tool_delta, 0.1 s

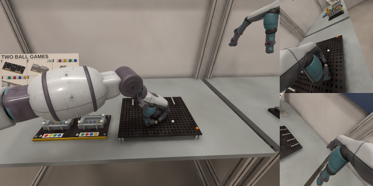R 455 110 566, 0 100 0, -39 0 92, 119, tips 21 -14 152, 30 130 154, 6 130 155. L 70 412 432, 1 100 0, -86 0 -51, 6, tips 24 -39 134, 26 -78 136, 9 -54 93. Base. Head -23 31. Camera 1248, 0 52 86, 100 0 0

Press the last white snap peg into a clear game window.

R500500500t500500500 L500500500500500500501i500500500m500500500 B500500500
